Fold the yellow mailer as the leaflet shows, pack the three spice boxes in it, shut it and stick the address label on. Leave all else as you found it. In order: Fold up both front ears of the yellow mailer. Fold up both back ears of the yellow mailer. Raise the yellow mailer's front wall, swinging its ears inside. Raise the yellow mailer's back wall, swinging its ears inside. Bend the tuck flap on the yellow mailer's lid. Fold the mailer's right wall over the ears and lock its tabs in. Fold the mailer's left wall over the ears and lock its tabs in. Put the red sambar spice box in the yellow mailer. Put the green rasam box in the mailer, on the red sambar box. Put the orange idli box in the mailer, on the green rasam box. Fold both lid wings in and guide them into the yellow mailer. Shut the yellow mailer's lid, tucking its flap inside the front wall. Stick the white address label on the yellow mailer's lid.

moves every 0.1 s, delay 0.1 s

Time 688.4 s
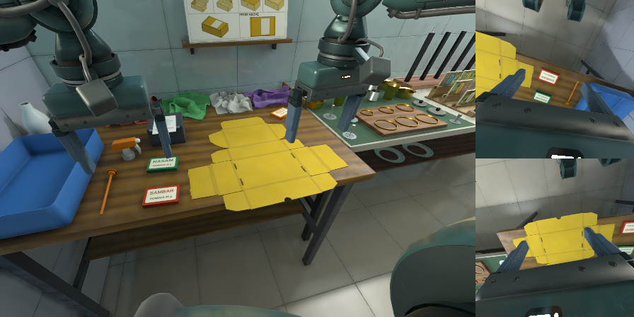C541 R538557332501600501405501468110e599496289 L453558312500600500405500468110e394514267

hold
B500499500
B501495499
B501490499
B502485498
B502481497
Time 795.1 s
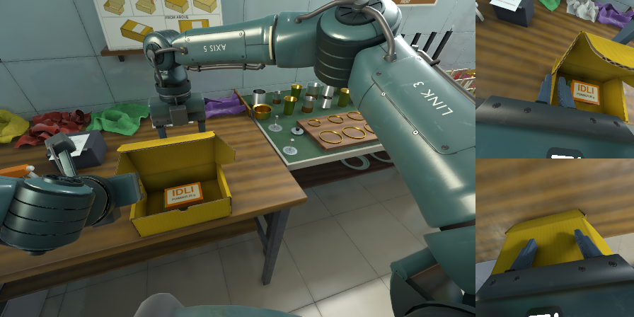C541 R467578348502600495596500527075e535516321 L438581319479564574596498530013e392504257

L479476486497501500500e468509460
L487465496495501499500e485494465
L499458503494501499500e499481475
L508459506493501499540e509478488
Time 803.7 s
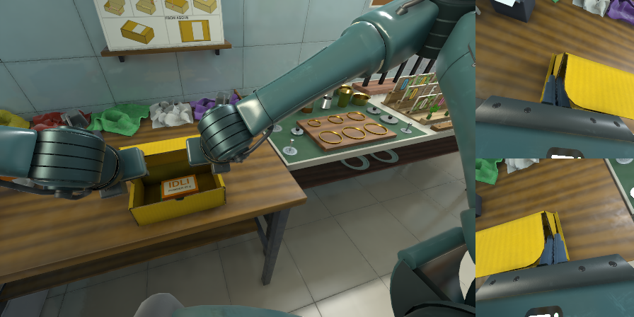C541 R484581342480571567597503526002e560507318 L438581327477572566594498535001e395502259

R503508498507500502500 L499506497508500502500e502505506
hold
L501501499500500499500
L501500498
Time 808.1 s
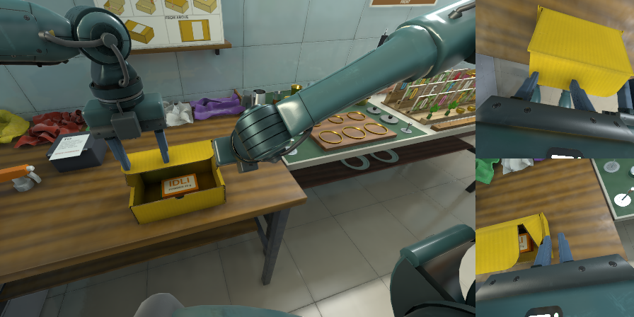C541 R495579345481575564596500529015e574507315 L453569323500600500596500529062e403504268

R492495531483499495500
R491495530483499495500
R489496527483500494540
R482500518483500494540
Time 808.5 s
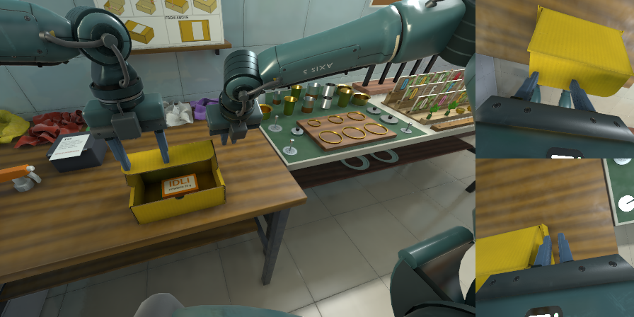C541 R492577358487589543596500529015e570509317 L453569323500600500596500529062e403504268

R473503508483500495540
R467506502483500495540
R465507499483500495538
R464508497484500495500
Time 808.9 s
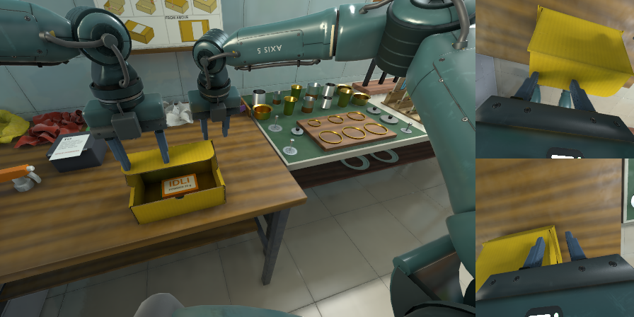C541 R482578363495598518596500529046e553514322 L453569323500600500596500529062e403504268

R465507496485500495500
R473508490489500497500
R483509486495500499500
R493506490
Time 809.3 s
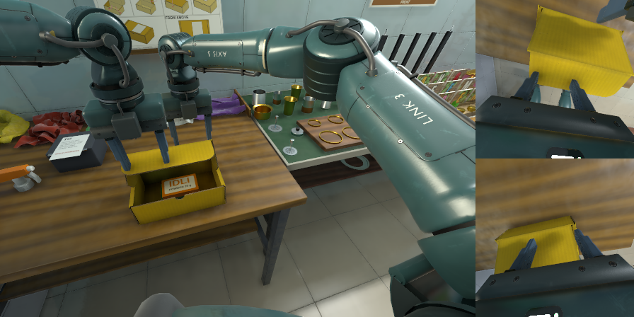C541 R468582360501600496595500530075e531522322 L453569323500600500596500529062e404504268

hold
hold
hold
hold
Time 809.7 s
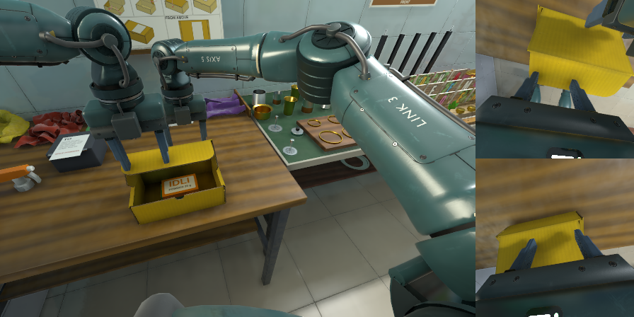C541 R466583357501600495596500530075e530523322 L453569323500600500596500529062e403504268

hold
R501502498 L500502500501500500500
R502504495 L501503500503500501500
R502504495 L500506501506500502500
R501502497 L500509502509500503500
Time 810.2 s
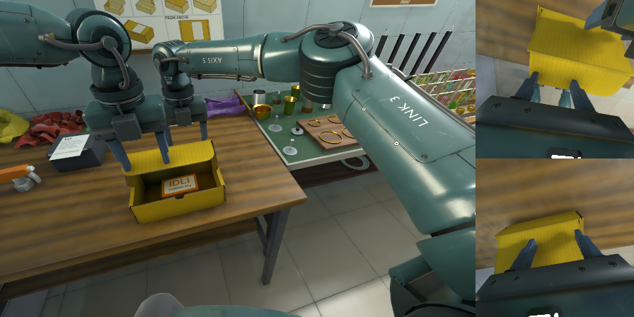C541 R466584356501600495596500529075e531522322 L453569323500600502596500529062e403504267

L499512504511499503500
L498514505513500504500
L497515506513500504500
L497516507513500504500
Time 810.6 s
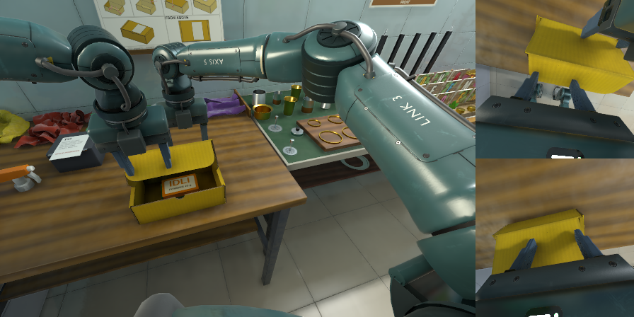C541 R467585356501600495596500530075e532522322 L453574325495598518595500530062e402502265

R501502499 L497516507512500504500
R501503497 L498515506510500503500
R502504495 L500515502508500503500e506497502
R502506494 L501516498506500502500e507497502
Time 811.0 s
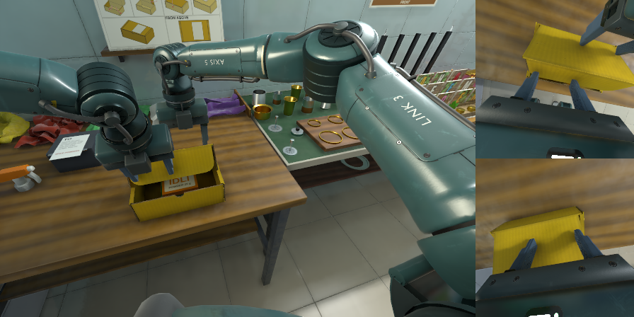C541 R467585355501600496596500529075e532522323 L452580327490593535596499529062e403501265

R502508493 L501516495504499502500
R502509493499499499500 L501516493
R502510493e501499500 L502516491
R502510493 L503514491500500500500
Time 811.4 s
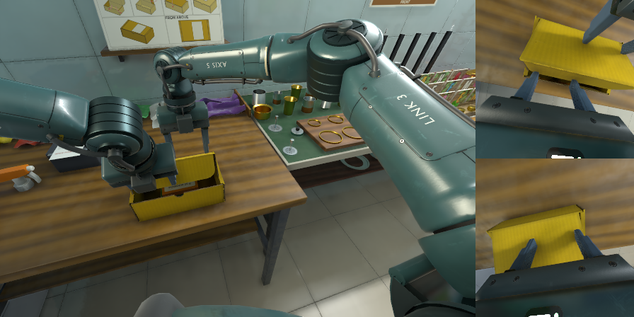C541 R467587353501600496596500529075e534522323 L453586325488591540596500530062e405500266

R502507495 L501509496
hold
L499500501
hold
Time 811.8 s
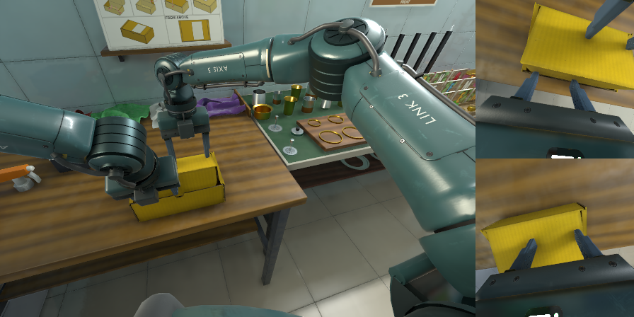C541 R468589352501600496596500530075e534522323 L454590322488591540596500529062e405502267

R501503498499500500500 L500499500
R501505497499501500500 L502499495
R502507496 L501499488
R502509496499501500500 L487495481
R502510495 L470490478500501501500
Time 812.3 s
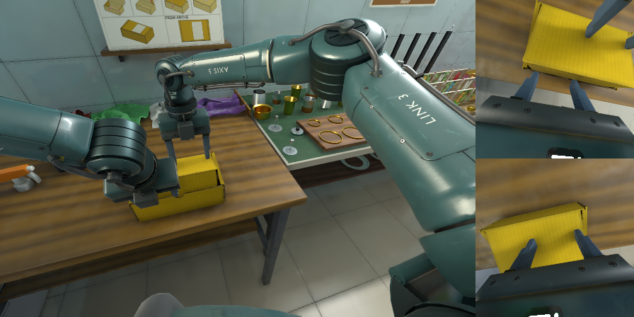C541 R468590351501600495596500529075e535522323 L454590320488591540596500530062e405501266

R502511495 L458489482500504504500
R502511495 L455490488500509507468e463506466
R502511495 L459493494500512510500e467513472
R501510495 L465495499500514511500e473517479
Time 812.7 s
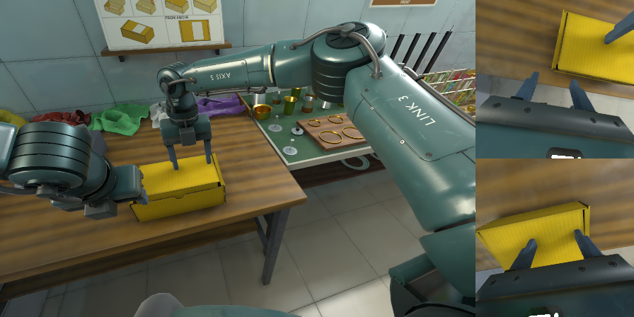C541 R469593350501600495596500528075e536523323 L438586312485590542597505523057e391501253

R501509496 L471498507500515512500e481517487
R501508497 L474501513501515513500e485518493
L475504518501515513500e488518497
R500505497 L476505521501515512500e489519499
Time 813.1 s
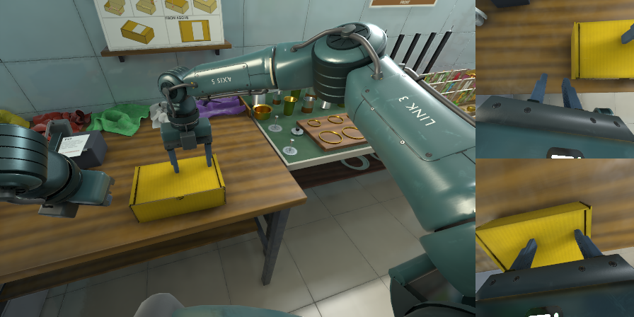C541 R469594349501600496596500528075e536523324 L425585314480587546598522502030e382508247

R501495497 L477505522501515512500e492515499
R503483499 L477504522501516513500e493514499
R512471509500501501500 L476503520501516513500e492516497
R523468519502501501465 L475502519501515512500e492513495
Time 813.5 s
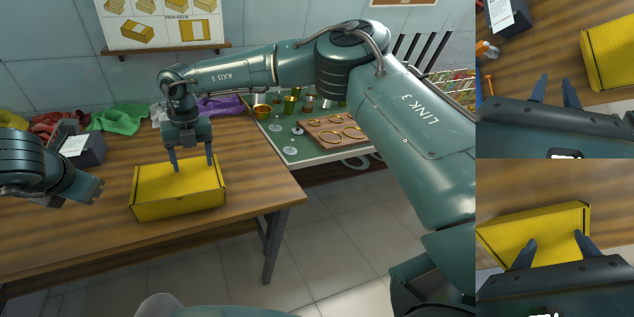C541 R470591348502600495596500528075e537521323 L415587323475582552590539481030e378515246

R534477527502500501500 L474502519501515512500e492515494
R539486531503500501500 L474502519501515512500e492513493
R535492528 L474502519501515512500
R526494520502500500500 L475501519501516512500e495510495
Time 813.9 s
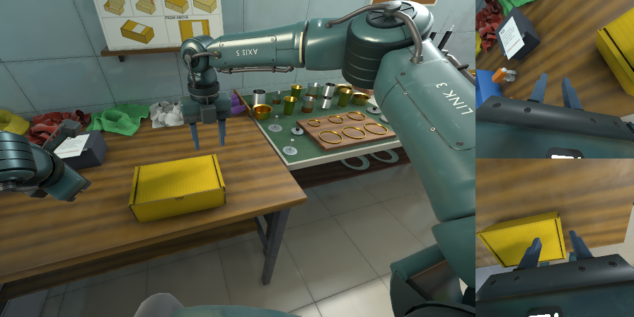C541 R483581359500600498596500528051e548517323 L404588331473577558575554463030e374521244

R514497511 L475501518501516512500e494513494
R505499504 L474502518501515513500
L474502519501515513500
R500500500 L475502519501515512500e496511497
